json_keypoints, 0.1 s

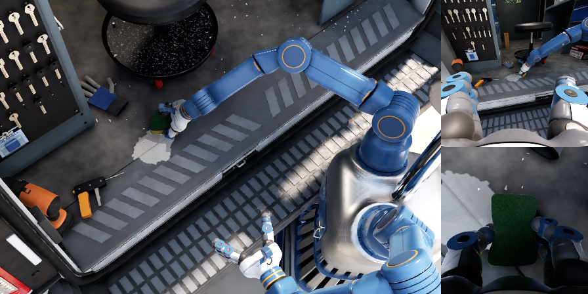R 708 -237 688, 58 -5 -82, 1 -100 7, 43, tips 0 -34 117, 16 32 118, -14 32 118. L 436 219 976, 59 -80 -7, -80 -60 -1, 115, tips 0 72 116, 15 -71 117, -15 -71 117. Camera 476 637 2252, 3 -46 -89, -100 -9 2
{"right": {"points": [638.8, -231.7, 786.4, 707.5, -205.9, 686.3, 708.4, -269.0, 690.6], "thumb": [0.0, -33.7, 116.6], "index": [15.6, 32.3, 118.2], "middle": [-14.3, 32.0, 118.2]}, "left": {"points": [364.5, 315.2, 984.0, 381.7, 179.0, 974.9, 489.9, 259.1, 976.3], "thumb": [0.0, 72.0, 115.6], "index": [15.2, -70.7, 117.3], "middle": [-15.2, -70.7, 117.3]}}

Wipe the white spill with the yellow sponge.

{"right": {"points": [632.9, -211.5, 785.2, 701.7, -193.2, 685.6, 702.3, -241.4, 688.9], "thumb": [0.0, -29.3, 115.9], "index": [15.3, 28.6, 116.7], "middle": [-15.5, 28.5, 116.9]}, "left": {"points": [364.5, 315.3, 983.9, 381.8, 179.2, 974.8, 489.9, 259.3, 976.2]}}
